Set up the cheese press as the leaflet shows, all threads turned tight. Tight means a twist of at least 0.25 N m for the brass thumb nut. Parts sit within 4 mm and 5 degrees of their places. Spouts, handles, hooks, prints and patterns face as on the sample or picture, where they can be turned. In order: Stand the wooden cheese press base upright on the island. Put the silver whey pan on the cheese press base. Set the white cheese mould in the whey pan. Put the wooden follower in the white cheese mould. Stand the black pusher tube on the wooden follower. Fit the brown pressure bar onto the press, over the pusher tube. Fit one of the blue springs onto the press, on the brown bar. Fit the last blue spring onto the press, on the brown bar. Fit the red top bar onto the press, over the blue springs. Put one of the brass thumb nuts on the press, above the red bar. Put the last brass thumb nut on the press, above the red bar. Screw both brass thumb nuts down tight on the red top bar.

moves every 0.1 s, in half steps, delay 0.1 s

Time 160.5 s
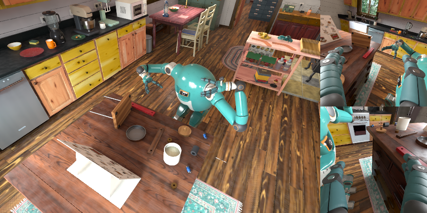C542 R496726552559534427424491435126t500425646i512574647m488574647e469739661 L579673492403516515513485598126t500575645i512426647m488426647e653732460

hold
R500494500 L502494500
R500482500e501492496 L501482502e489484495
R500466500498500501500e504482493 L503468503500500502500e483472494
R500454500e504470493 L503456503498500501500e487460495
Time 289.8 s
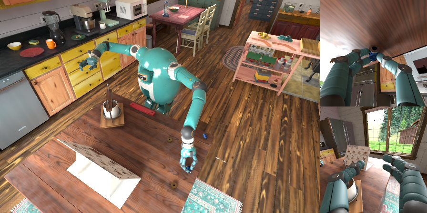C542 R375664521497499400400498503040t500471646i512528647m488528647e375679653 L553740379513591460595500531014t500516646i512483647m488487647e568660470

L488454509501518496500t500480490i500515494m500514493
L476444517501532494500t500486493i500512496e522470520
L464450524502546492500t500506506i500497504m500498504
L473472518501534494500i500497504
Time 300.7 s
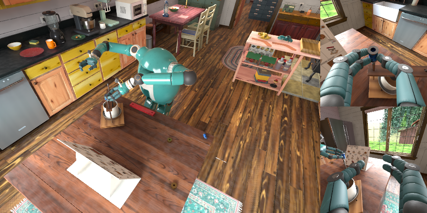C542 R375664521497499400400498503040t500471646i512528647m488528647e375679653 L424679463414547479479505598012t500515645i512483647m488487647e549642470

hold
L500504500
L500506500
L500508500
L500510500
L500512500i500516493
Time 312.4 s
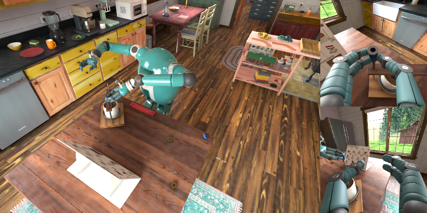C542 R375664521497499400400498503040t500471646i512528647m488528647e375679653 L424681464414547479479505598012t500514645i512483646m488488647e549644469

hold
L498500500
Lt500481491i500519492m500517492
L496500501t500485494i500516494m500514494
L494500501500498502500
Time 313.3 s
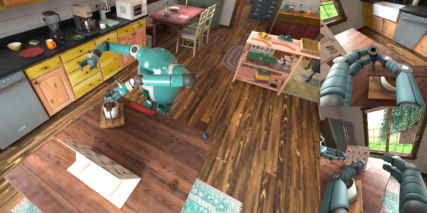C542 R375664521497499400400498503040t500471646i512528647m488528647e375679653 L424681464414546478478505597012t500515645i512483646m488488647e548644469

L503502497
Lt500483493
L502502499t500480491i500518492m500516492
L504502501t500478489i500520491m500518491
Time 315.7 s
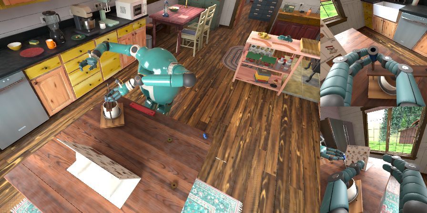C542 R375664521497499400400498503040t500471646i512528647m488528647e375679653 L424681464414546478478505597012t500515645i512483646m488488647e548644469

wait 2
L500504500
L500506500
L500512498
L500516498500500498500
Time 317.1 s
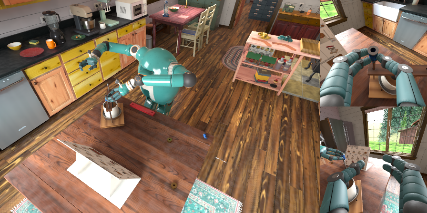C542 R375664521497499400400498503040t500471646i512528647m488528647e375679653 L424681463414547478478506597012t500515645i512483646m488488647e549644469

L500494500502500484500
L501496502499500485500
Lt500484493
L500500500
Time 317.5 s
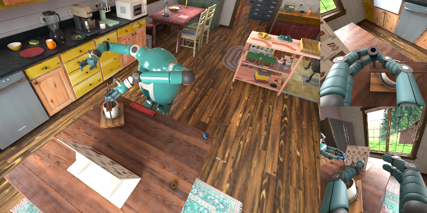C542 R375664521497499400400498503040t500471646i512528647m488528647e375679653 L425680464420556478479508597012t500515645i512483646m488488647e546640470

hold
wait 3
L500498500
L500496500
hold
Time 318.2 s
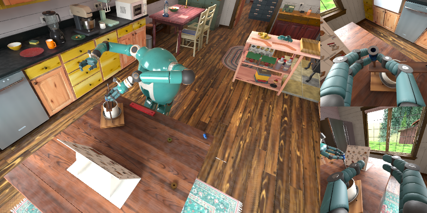C542 R375664521497499400400498503040t500471646i512528647m488528647e375679653 L424680464420556478479508597012t500515645i512483646m488488647e546640470

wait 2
R500500500
hold
L500502500
L500506500
L500510502
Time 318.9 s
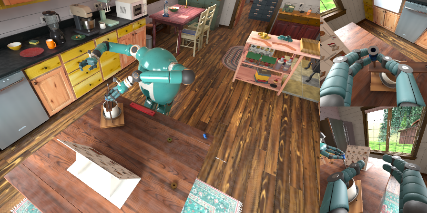C542 R375664521497499400400498503040t500471646i512528647m488528647e375679653 L425680464420556478479508597012t500515645i512483646m488488647e546640470

L500512502
L500512500
L502512500
L502512500
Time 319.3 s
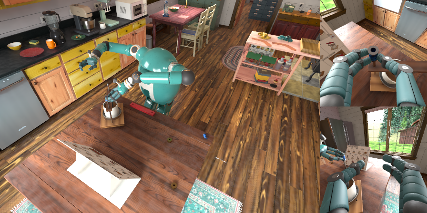C542 R375664521497499400400498503040t500471646i512528647m488528647e375679653 L424682464420556478479508597012t500515645i512483646m488488647e546641470

L500512500
L498510500
L500510500
L500512500
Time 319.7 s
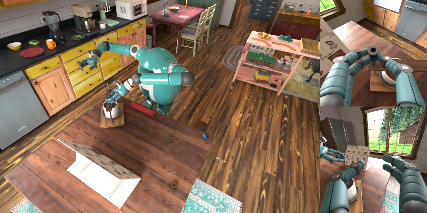C542 R375664521497499400400498503040t500471646i512528647m488528647e375679653 L424685464420556478479508597012t500515645i512483646m488488647e545642469

L500512498
L500510500
L500510500e498496501
L500512500
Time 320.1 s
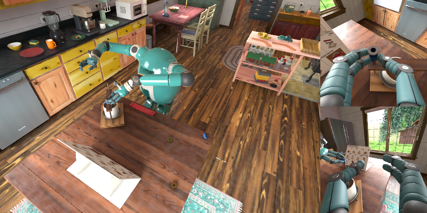C542 R375664521497499400400498503040t500471646i512528647m488528647e375679653 L425687464420556478479508597012t500515645i512483646m488488647e545643469

L500510500
L500512500
L500510500
L500512500
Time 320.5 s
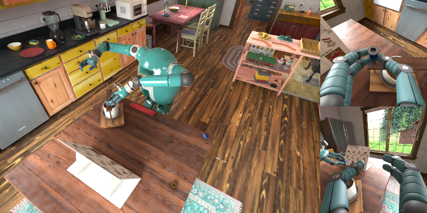C542 R375664521497499400400498503040t500471646i512528647m488528647e375679653 L425690464420556478479508597012t500515645i512483646m488488647e545643468

L500512500
L500512500
L500510500
L500510500
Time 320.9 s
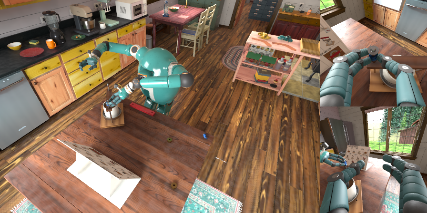C542 R375664521497499400400498503040t500471646i512528647m488528647e375679653 L425692464420556478479508597012t500515645i512483646m488488647e545645468

L500510500
L500512500
L500512500
L500512500
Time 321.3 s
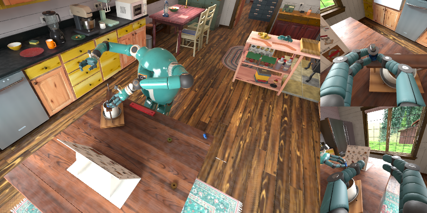C542 R375664521497499400400498503040t500471646i512528647m488528647e375679653 L425695464420556478479508597012t500515645i512483646m488488647e544646467

L500510500
L500508500
hold
L500502500
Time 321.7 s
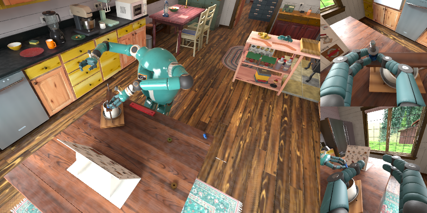C542 R375664521497499400400498503040t500471646i512528647m488528647e375679653 L425697464420556478479508597012t500515645i512483646m488488647e544647467

hold
hold
R492498508504502499500 Lt500490496i500509497m500509496
R483496519509506496500 Lt500498500i500502500m500501500
R470496532516510493500 Lt500501500i500499500m500499500
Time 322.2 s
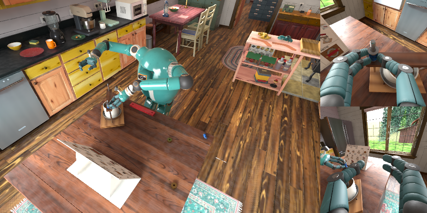C542 R374664522496501400400499504040t500471646i512528647m488528647e375677654 L425697464420556478479508597013t500515645i512483646m488488647e544647467

R457496545521514490500 Lt500502500i500498500m500497500
R441494558527520488500 Lt500503500i500497500m500496500
R434496565532524487500 L502498500t500506500i500494500m500491500
R433496567532524485500 L509490504t500514500i500487500m500484500
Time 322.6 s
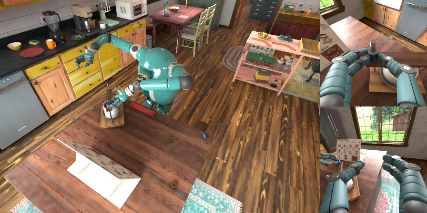C542 R363663533484520403402504517040t500471646i512528647m488528647e381662663 L425697464420556478479508597019t500519646i512480647m488484647e544647467

R433496567532524485500 L519480505502500499500i500490500
R433494567532526485500 L540468505507496496500
R433496567532528485500 L558464505514494493500
R433496567530528486500 L574482499529488488500
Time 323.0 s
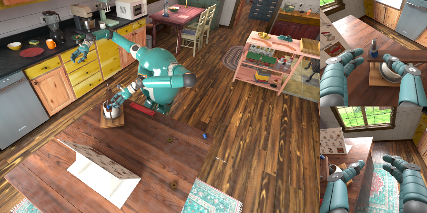C542 R348663548471544415407509537040t500471646i512528647m488528647e386655668 L431691465422558479477505597044t500531646i512469647m488470647e549645469

R433498567529528488500 L587504489541482481500
R432498564531530489500 L588522484544480479500
R432498564531530489500 L588530482542478479500
R440500556527528492500 L589534480540476477500
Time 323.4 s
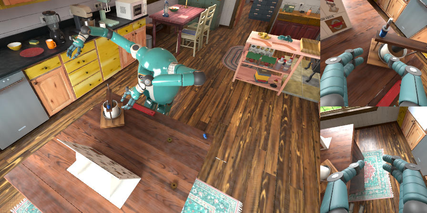C542 R333663563460565435418506557040t500471646i512528647m488528647e384654665 L450693462432573488463481591045t500532646i512469647m488469647e563644473

R450500548522524495500 L589534480538474476500
R466498533515518495500 L589536480537474474500
R479498520509510498500 L587536479535472473500
R489500510504504499500 L589536480533470473500
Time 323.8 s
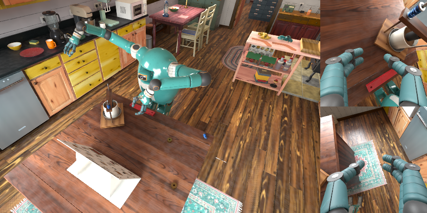C542 R323663573454575452428501569040t500471646i512528647m488528647e381654660 L470701458449586499442466574045t500532646i512469647m488469647e573647476

R495502503502502500500 L589536480531470472500
R500500500e502494500 L587536479528470469500
Re502492500 L587538479526470469500
L587536479524468469500e506500508
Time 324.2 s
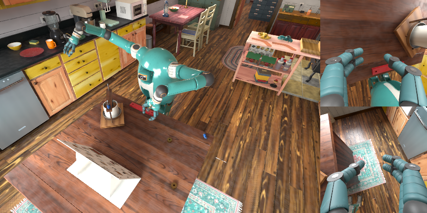C542 R322663574454575453429500570040t500471646i512528647m488528647e381654659 L490709454467594509420467550045t500532646i512469647m488469647e578649479

L587538477522468466500
R500498500500500500500 L585532477520468466500
L587540481518468465500
L574532482514472468500
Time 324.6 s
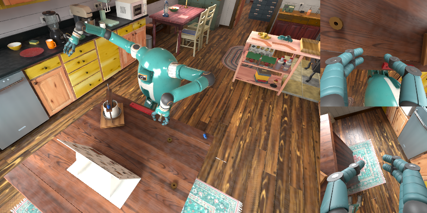C542 R322663574454576454429500570040t500471646i512528647m488528647e381653659 L510717449487597520404483523045t500532646i512469647m488469647e579650479

R500498500 L561526483510478474500
L543518490506484481500
L528512494505490489500
L513506497501496494500
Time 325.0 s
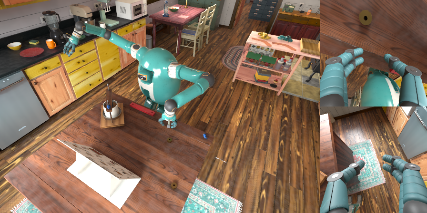C542 R322663574454576454429500570040t500471646i512528647m488528647e381653659 L523722447501597526400499507045t500532646i512469647m488469647e579651479

hold
hold
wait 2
R500502500
R498502500
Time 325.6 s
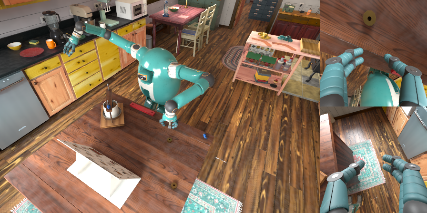C542 R322663574454576454429500570040t500471646i512528647m488528647e381653659 L524723447502597526400500507045t500532646i512469647m488469647e579651479

R498502500
hold
hold
hold
B500502502
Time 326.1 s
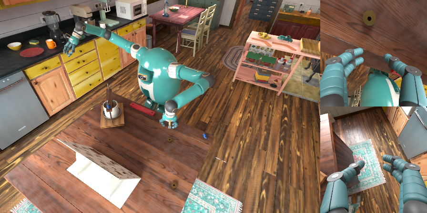C542 R322663574454576454429500570040t500471646i512528647m488528647e381653659 L524723447502597526400500507045t500532646i512469647m488469647e579651479

B500506506
B499513513
B498519520
B498525526
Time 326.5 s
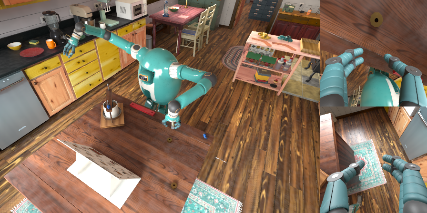C542 R325664567455576452427500568040t500471646i512528647m488528647e382653655 L530722445502597526400501504045t500532646i512469647m488469647e583651478

B498530530
B497532533
B496533535
B497533535
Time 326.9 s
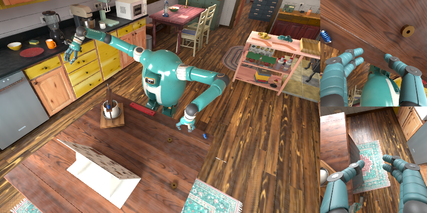C542 R338664542460576448421500561040t500471646i512528647m488528647e386653637 L554723440499597526400500494045t500532646i512469647m488469647e602651479

B497533534
B497530531
B498525526
B499520521
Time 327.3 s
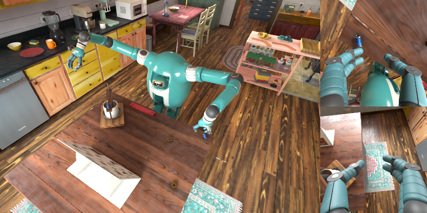C542 R355663517465576445415499553040t500471646i512528647m488528647e393653616 L580723438496597526401500484045t500532646i512469647m488469647e624651481

B499514515
B499507508
L498498501
hold
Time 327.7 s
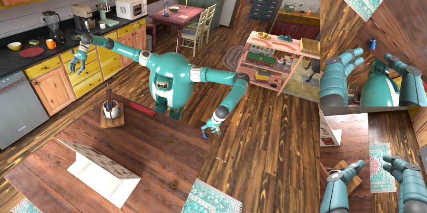C542 R362663509467576443413499550040t500471646i512528647m488528647e397653607 L590723438495597526402500481045t500532646i512469647m488469647e634651483

hold
hold
hold
hold
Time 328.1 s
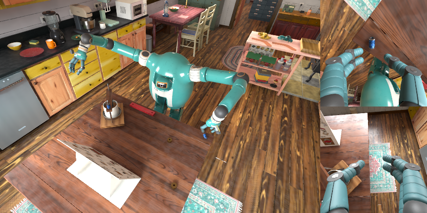C542 R361663509467576443413500550040t500471646i512528647m488528647e397653607 L589723438495597526402500481045t500532646i512469647m488469647e634651483

hold
hold
L502510500t500499500i500501500m500501500
L504524501t500492499i500506499m500506499
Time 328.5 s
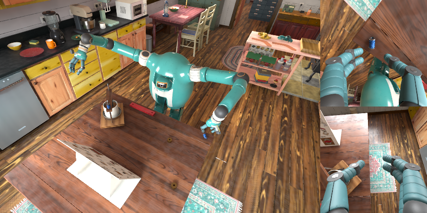C542 R361663509467576443413500550040t500471646i512528647m488528647e397653607 L589723438495597526402500481045t500532646i512469647m488469647e634651483

L503540503t500497500i500504500m500504500
L503550505t500493499i500506499m500506499
L503552507t500485495i500512497m500512497
L500548508t500496499i500503499m500503499
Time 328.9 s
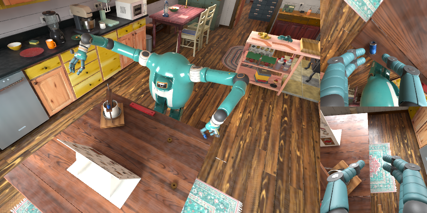C542 R361663509467576443413500550040t500471646i512528647m488528647e397653607 L590732439495597526402500481034t500525645i512474646m488475646e634652482

L498540510t500504501i500498501m500497501
L498534508m500494502
L499528506
L499520506
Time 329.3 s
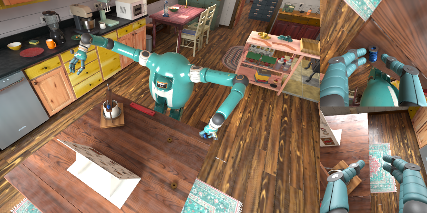C542 R361663509467576443413500550040t500471646i512528647m488528647e397653607 L589740441495597526402500481033t500525645i512475646m488475646e633654481

L501510504
hold
L500504502500500502500
Li500498501
